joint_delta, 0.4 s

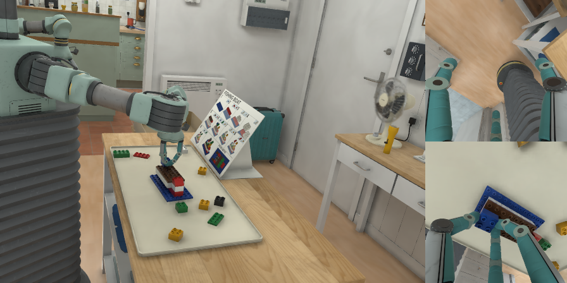R joints 76 69 -84 117 -130 103 -52, 403 -361 86, -1 0 -100, -37 -93 0, 17, tips 0 -40 146, 5 2 147, -5 1 147. L joints 105 72 -94 109 -124 122 -49, 416 408 230, 0 0 -100, 70 -71 0, 142, tips 0 82 147, 71 -41 147, -71 -41 147. Torso joints 363. Base. Camera -472 -1247 648, 73 58 -35, 65 -75 12

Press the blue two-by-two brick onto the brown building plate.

R491497497498494491506517t500525492i469483473m532483472 B500500500
